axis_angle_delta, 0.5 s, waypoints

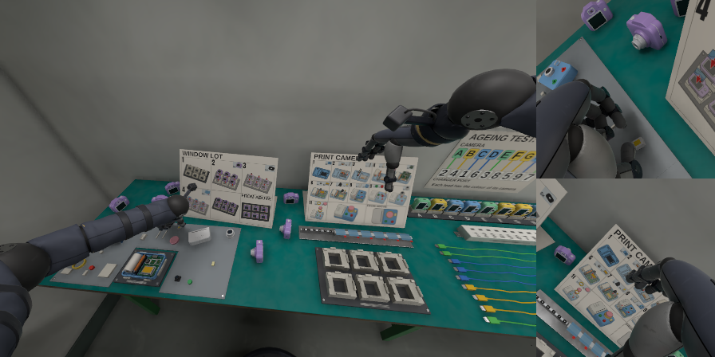R 450 -307 387, 0 0 -100, 100 0 0, 96, tips 15 -12 123, 21 106 124, 4 106 125, -13 107 122, -28 104 102. L 612 317 33, 11 -5 -99, -39 -92 0, 8, tips 17 -30 106, 18 -64 108, 6 -44 74, -10 -40 66, -22 -39 60. Base. Camera 134 -9 657, 76 -8 -65, -11 -99 0

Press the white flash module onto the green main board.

right position: 0.0 -0.1 0.0
left position: 0.0 0.1 -1.6; rotation: 0.06 0.03 1.00 0.9; gripper: 0.8; thumb: 0.0 0.0 0.0; index: 0.0 0.0 0.0; middle: 0.0 0.0 0.1; ring: 0.0 0.0 0.0; little: 0.1 0.0 -0.1
base: 0.0 0.0 0.0
